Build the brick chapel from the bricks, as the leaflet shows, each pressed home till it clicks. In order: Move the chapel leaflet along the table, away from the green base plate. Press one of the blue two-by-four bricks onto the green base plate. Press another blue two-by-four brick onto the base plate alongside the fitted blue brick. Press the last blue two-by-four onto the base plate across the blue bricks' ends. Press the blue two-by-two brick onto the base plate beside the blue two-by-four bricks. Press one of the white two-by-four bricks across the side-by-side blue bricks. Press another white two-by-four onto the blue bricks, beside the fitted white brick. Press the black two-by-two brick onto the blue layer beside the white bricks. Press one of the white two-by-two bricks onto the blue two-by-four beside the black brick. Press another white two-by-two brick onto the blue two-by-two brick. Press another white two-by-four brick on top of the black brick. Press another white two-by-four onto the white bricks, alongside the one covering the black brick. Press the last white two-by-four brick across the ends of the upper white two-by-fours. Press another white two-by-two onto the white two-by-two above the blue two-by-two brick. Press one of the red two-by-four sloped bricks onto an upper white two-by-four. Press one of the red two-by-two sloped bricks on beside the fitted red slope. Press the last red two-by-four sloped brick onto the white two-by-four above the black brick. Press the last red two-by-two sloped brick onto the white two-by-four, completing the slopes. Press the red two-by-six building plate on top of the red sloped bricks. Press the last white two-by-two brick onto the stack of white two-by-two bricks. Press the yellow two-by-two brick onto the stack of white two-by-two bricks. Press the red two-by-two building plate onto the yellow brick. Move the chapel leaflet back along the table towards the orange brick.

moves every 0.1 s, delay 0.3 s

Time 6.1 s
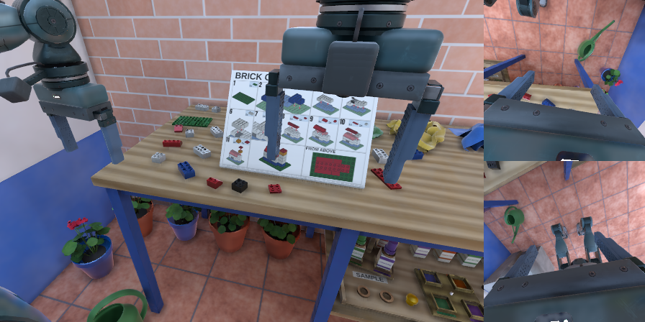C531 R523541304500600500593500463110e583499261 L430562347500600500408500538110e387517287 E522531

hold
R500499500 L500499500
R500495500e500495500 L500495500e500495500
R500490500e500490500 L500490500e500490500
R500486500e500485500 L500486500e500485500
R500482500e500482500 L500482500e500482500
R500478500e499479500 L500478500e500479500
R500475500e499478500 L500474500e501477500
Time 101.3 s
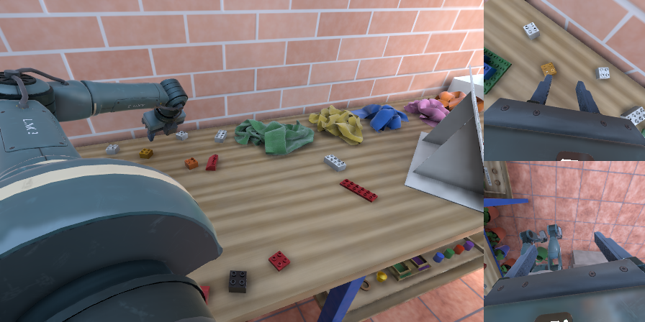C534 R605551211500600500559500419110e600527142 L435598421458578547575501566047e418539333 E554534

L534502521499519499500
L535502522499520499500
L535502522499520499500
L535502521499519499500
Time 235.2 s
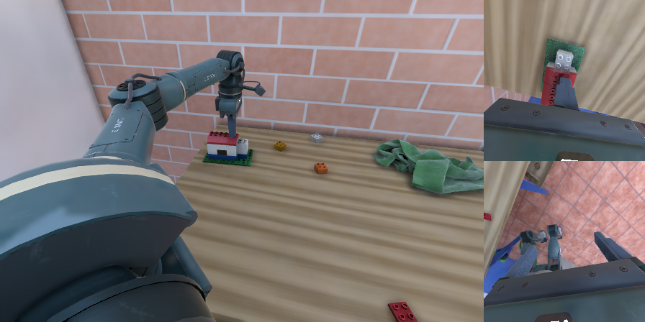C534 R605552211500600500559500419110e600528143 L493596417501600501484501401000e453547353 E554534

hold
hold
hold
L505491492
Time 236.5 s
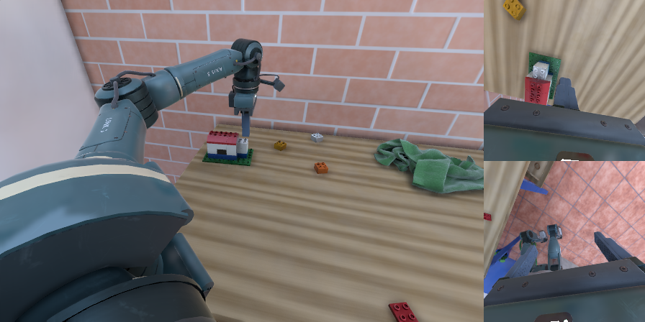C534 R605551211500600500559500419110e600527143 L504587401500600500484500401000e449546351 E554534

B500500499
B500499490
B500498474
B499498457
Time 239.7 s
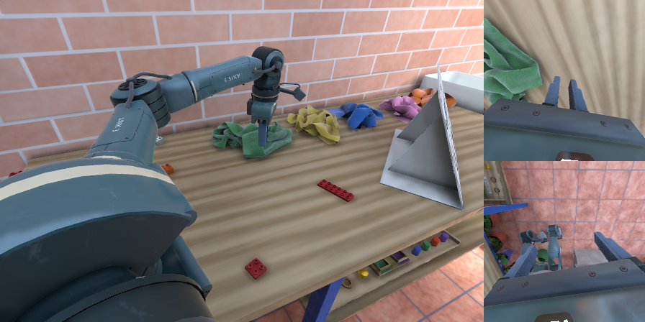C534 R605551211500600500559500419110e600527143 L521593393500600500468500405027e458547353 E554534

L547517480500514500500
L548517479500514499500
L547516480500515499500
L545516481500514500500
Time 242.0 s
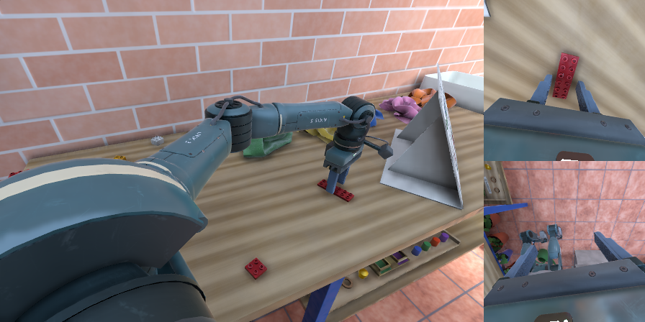C534 R605551211500600500559500419110e600527143 L566615374500600500426500433047e495556350 E554534

hold
L500499500500500500460
L500499500500500500460
L500500500500500500460
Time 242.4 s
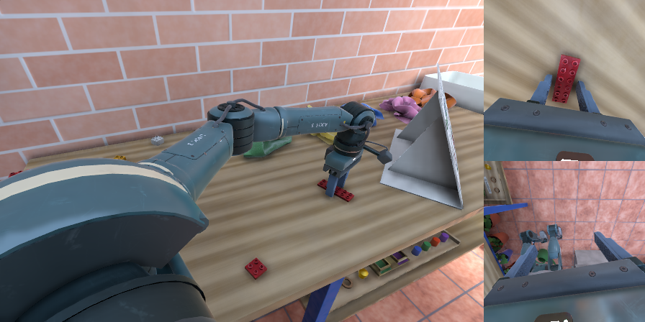C534 R605551211500600500559500419110e600527143 L566617374500600500426500433047e495557350 E554534

L500500500500500500467
hold
hold
hold
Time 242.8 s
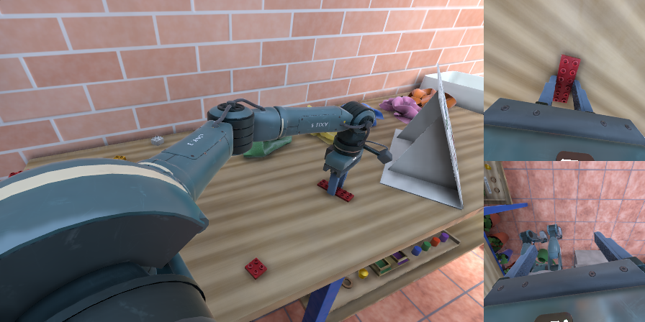C534 R605551211500600500559500419110e600527143 L566616374499600500426499433031e495557350 E554534

hold
L488490500500497500500
L474480499500494500500e468488509
L460481499500492499500e456488511
L450490498499490500500
L445494498499490500500
L444494498499490501500
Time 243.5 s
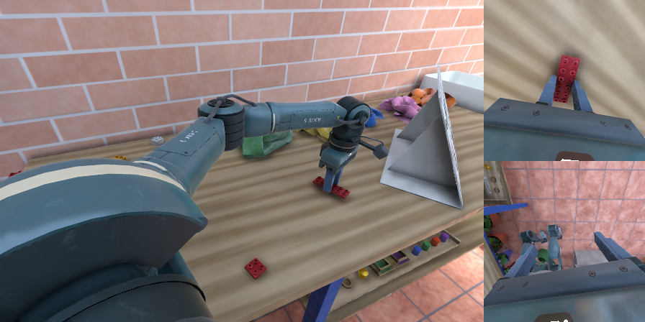C534 R605551211500600500559500419110e600527143 L560612374500600500429500430031e488554352 E554534

L444494498499490501500
L445494498500490501500
L444494499500490500500
L444493499499490500500
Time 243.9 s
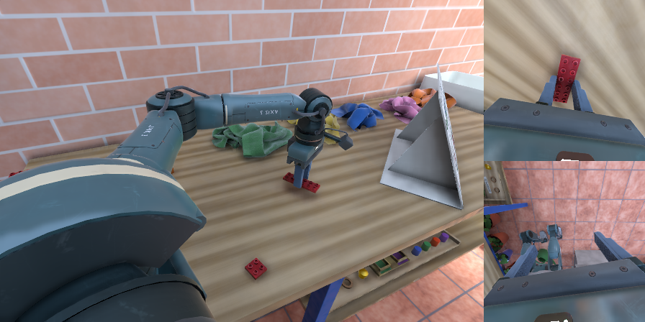C534 R605551211500600500559500419110e600527143 L537608373500600500440500420031e464552354 E554534

L445493498499489500500
L445494498500490501500
L444494498500490501500
L445493498499490500500
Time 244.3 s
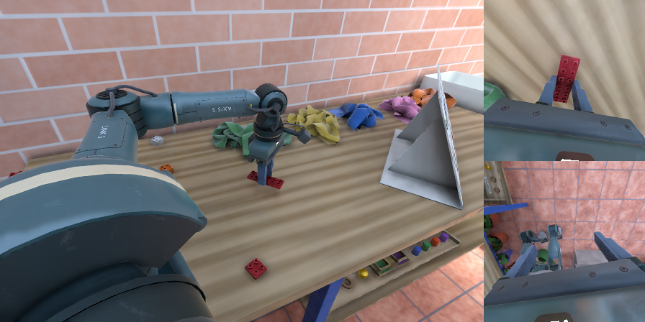C534 R605551211500600500559500419110e600527143 L513606373501600500453500412031e441550349 E554534

L445493499499490500500e462496470
L444494499500490501500e464500467
L445494498500490501500
L445494498500490500500
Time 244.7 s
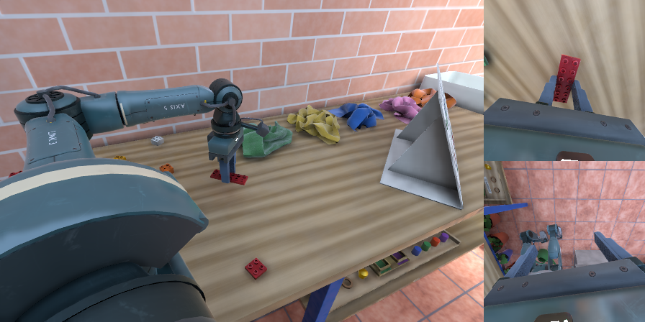C534 R605551211500600500559500419110e600527143 L489603372501600499467500405031e422547337 E554534

L445493498500490500500
L445493498500490500500
L444494499500490501500e482501468
L444494499500490501500
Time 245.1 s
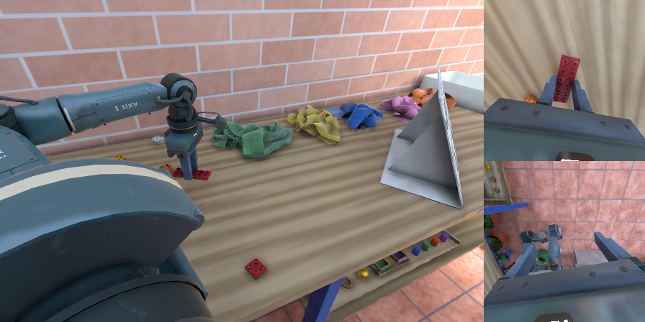C534 R605551211500600500559500419110e600527143 L465600371501600499482500402031e408547322 E554534

L445494498500490500500
L445493498500490500500
L445493498500490500500e493499479
L445493498500490501500e495500484
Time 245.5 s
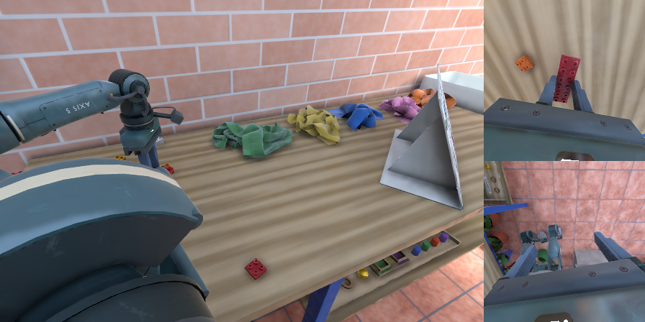C534 R605551211500600500559500419110e600528143 L438598370501600499499499400031e398546304 E554534

L445494498500490501500e496500486
L445494498500489500500e497499489
L445494498500489500500
L445494498500490501500
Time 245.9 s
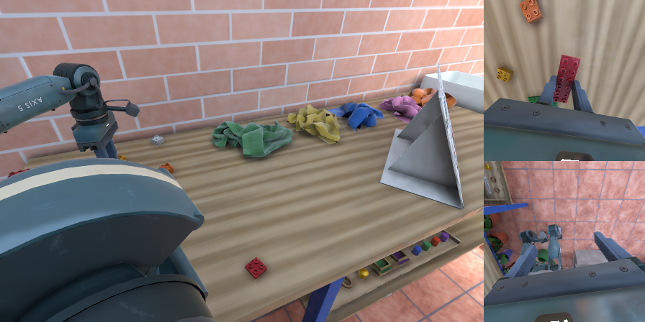C534 R605551211500600500559500419110e600527143 L416594370501600499513499401031e396545298 E554534

L445494498500491501500
L446493498500490501500e502497507
L450495499500491500500
L457499499500492500500
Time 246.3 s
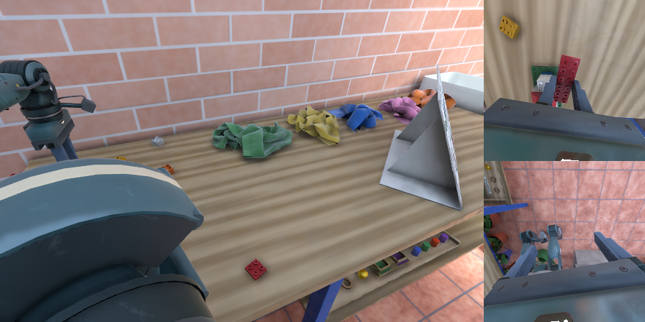C534 R605552211500600500559500419110e600528142 L392593369501600499528499404031e395545295 E554534

L472504499500494501500
L487509500
L496507501500499501500
hold
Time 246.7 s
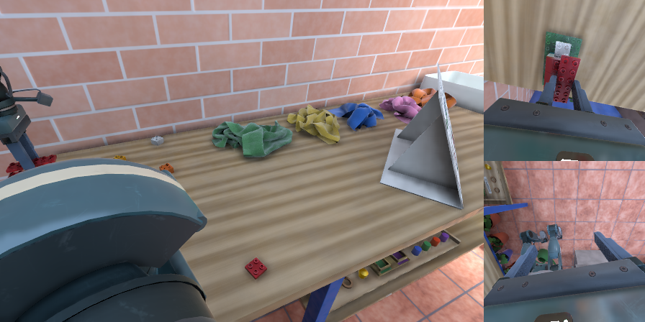C534 R605551211500600500559500419110e600527143 L370590368502600499541498409031e396543299 E554534

hold
hold
hold
L501502503
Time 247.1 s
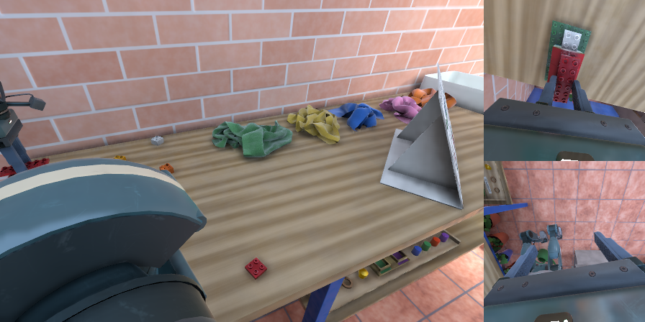C534 R605551211500600500559500419110e600527143 L367593368501600499544499410031e397544300 E554534

L502505504500501501500
L502507503
L501507501
L500505500
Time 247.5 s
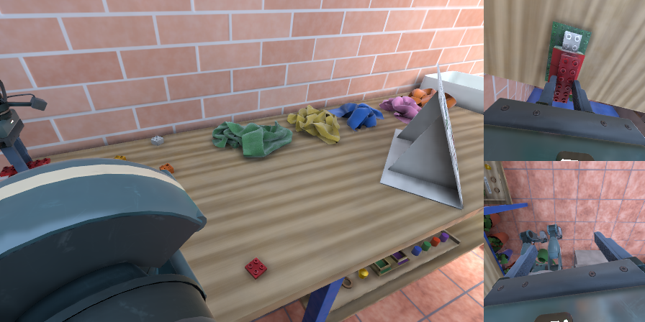C534 R605551211500600500559500419110e600527143 L367594369501600499544499410031e397544301 E554534

L500504500
L500507500
L500512500
L499517500
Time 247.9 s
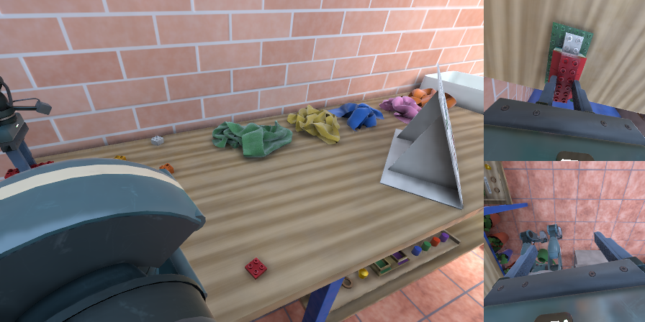C534 R605551211500600500559500419110e600527143 L367595369500600499543499410031e397545301 E554534

L499521500
L499521500
L499519500
L499511500
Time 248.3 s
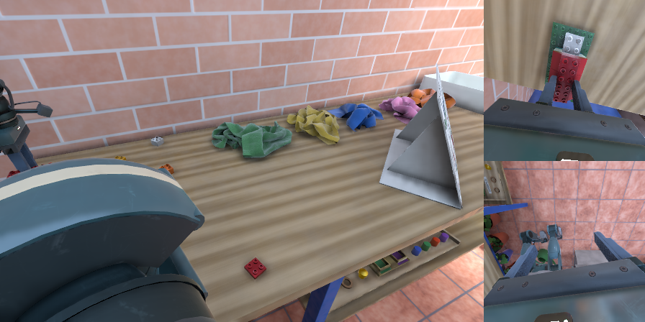C534 R605552211500600500559500419110e599528144 L367597370500600500543501410031e396546302 E554534

L500503500
L500502500
L500501500
hold
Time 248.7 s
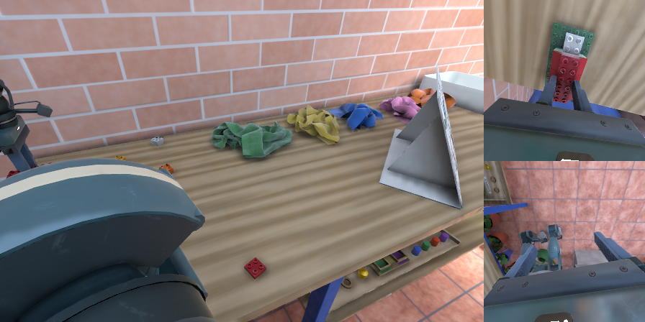C534 R605552211500600500559500419110e600527143 L367596370500600500543501410031e396545301 E554534

hold
L500502499499500499510
L500502499499500499509
hold
hold
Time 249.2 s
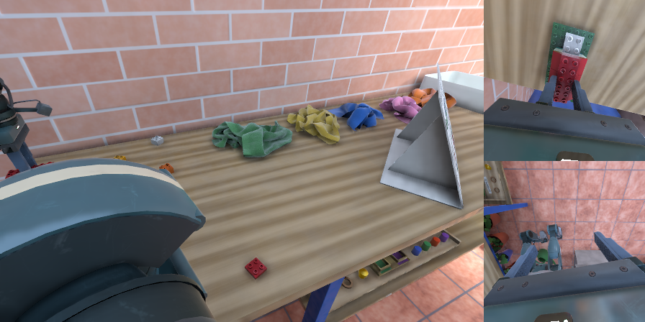C534 R605551211500600500559500419110e600527143 L367596369500600500543500410032e397545301 E554534

L501493501501497500500e499501502
L503483503501493498500
L507480508502489497508
L513485515503486496500
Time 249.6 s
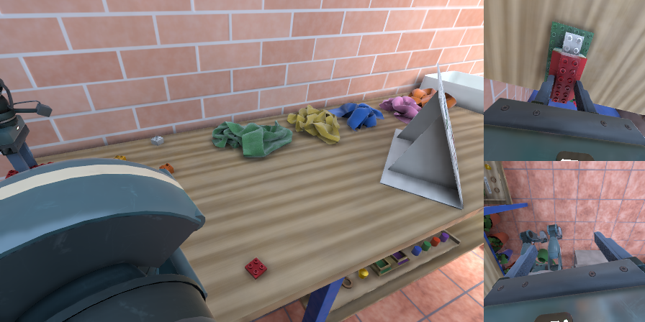C534 R605551211500600500559500419110e600527143 L367597369501600499543499410040e397545301 E554534

L516493520504483495500
L517499522504482495500
L518502522504482495500
L519504523505482495500
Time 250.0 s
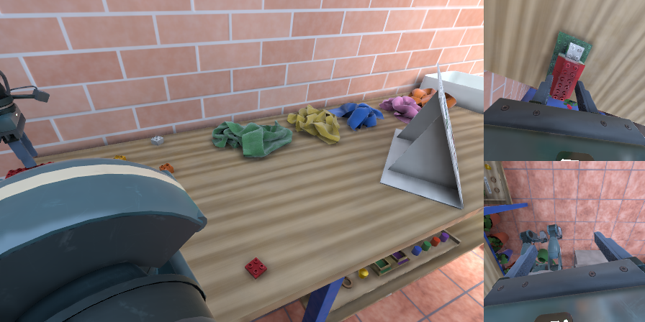C534 R605551211500600500559500419110e600527143 L371590373505600503557500418048e398543303 E554534

L518505523505482496500
L517505522505483496500e501511505
L517504523506483497500e501511503
L516504523506482497500e501506502
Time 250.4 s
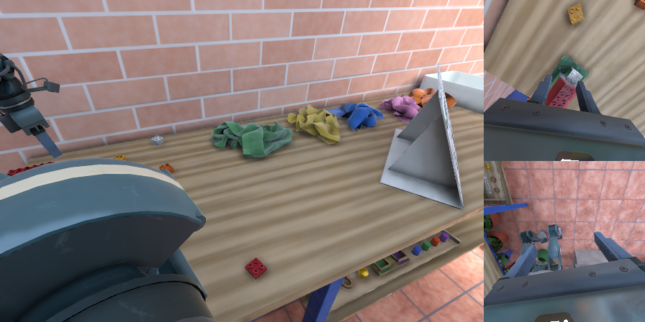C534 R605551211500600500559500419110e600527143 L379590383510599511577499436048e399545307 E554534

L516504522506482497500
L516504522506482498500
L516505523506482499500
L516504523507482499500
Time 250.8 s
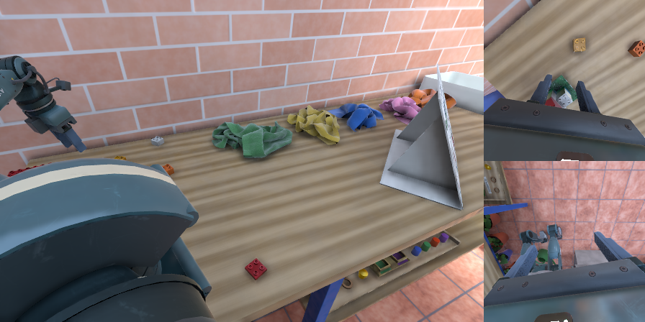C534 R605552211500600500559500419110e600528143 L386592393511597522591499459048e400549308 E554534

L516504523507482499500
L515504522506482499500e504503508
L515504522506483500500e505503510
L514504522507482501500
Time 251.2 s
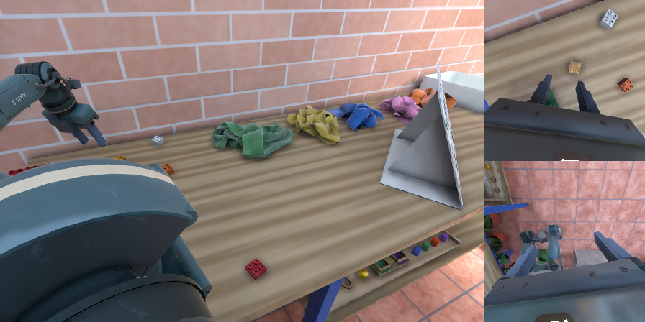C534 R605551211500600500559500419110e600527143 L393594403505594534599500485048e400550310 E554534

L515504522507482501500
L514504521506482501500
L515504522506482502500
L514504521506482502500
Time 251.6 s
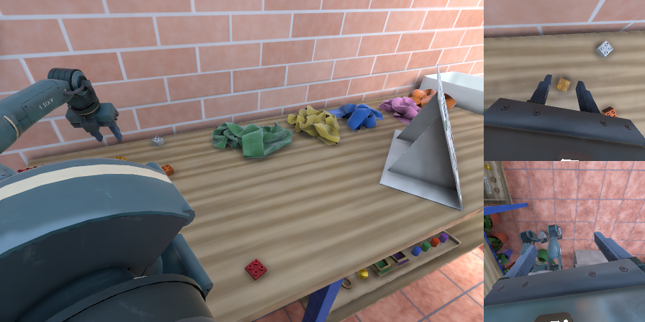C534 R605552211500600500559500419110e600528142 L400596412495590543599500512048e402551314 E554534

L514503521506482502500
L514504520506482503500e517501523
L514504520506482504500e519503524
L514504520505482504500
